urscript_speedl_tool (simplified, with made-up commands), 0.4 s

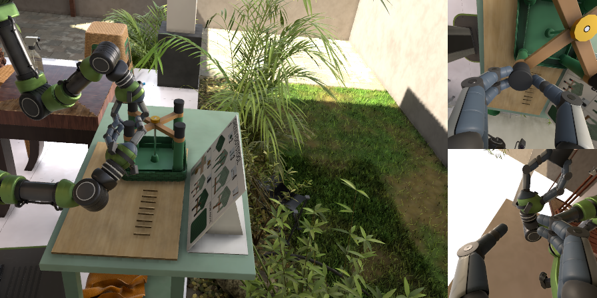R -211 639 1035, -1 -30 95, -87 48 14, 49, tips 0 -34 146, 12 32 147, -12 32 147. L -235 729 1183, -2 100 0, 99 2 14, 29, tips 0 22 144, 12 -23 146, -12 -24 146. Base. Camera 950, 6 56 83, 99 -10 0

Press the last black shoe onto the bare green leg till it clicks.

right: speedl(in_tool([-0.001, 0.001, 0.000, 0.00, 0.00, 0.00]), a=5)
right: rq_move(157)
right: set_thumb([0.000, 0.000, 0.000])
right: set_index([0.000, 0.000, 0.000])
right: set_middle([0.000, 0.000, 0.000])
left: speedl(in_tool([0.001, -0.001, 0.014, 0.00, 0.00, 0.00]), a=5)
left: rq_move(227)
left: set_thumb([0.000, -0.002, -0.003])
left: set_index([0.000, 0.000, 0.000])
left: set_middle([0.000, -0.003, 0.003])
set_base([0.000, 0.000, 0.000])
